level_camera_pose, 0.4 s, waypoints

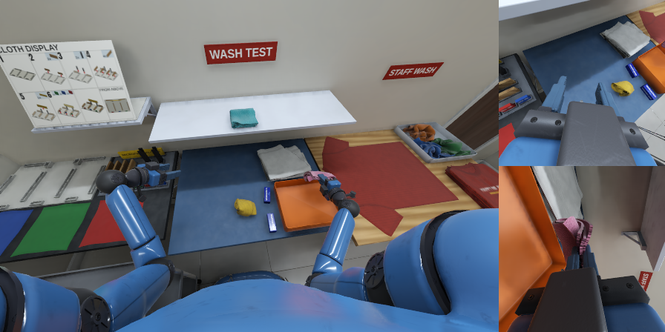R 366 708 478, -12 38 92, -5 -93 37, 10. L -333 576 427, 42 62 66, 85 0 -53, 58. Base. Head -6 52. Camera 1671, 0 79 62, 100 0 0
R592677370488538592495407537010 L417644357542562566585500447058 B500500500 E500500

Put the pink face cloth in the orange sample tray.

R597694369489545588493411545005
